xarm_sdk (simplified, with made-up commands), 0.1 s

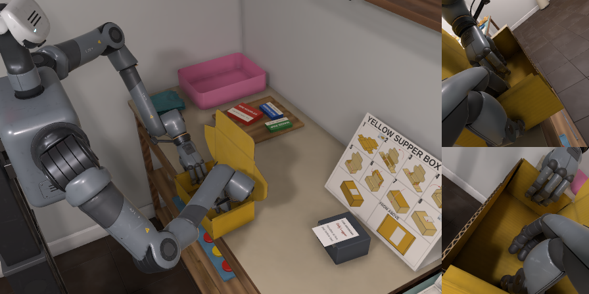R 488 -85 19, 0 -2 -100, 3 100 -2, 33, tips 17 22 123, 26 72 125, 6 71 125, -15 73 121. L 463 101 39, 2 -10 -99, -11 99 -11, 11, tips 16 -35 121, 25 -62 123, 6 -64 123, -14 -66 120. Base. Camera 38 -1065 1123, 34 72 -61, 88 -46 -6
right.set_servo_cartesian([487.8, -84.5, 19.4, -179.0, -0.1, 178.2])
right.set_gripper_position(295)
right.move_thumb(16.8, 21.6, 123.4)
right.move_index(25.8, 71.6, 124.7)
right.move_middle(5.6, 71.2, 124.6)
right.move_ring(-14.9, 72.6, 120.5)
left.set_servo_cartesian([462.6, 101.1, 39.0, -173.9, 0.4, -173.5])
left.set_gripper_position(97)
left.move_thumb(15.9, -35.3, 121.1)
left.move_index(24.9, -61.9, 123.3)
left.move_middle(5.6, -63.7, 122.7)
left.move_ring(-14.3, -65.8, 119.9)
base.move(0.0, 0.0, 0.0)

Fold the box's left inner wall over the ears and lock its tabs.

right.set_servo_cartesian([487.0, -87.9, 6.8, -177.6, -0.4, 178.2])
right.set_gripper_position(324)
right.move_thumb(17.0, 21.7, 123.4)
right.move_index(26.8, 79.0, 126.0)
right.move_middle(5.6, 71.0, 124.9)
right.move_ring(-15.3, 72.9, 120.5)
left.set_servo_cartesian([463.6, 99.6, 33.9, -173.9, 0.1, -173.6])
left.set_gripper_position(3)
left.move_thumb(19.3, -56.6, 112.8)
left.move_index(24.2, -47.2, 117.7)
left.move_middle(5.6, -57.8, 120.3)
left.move_ring(-14.4, -64.2, 119.8)
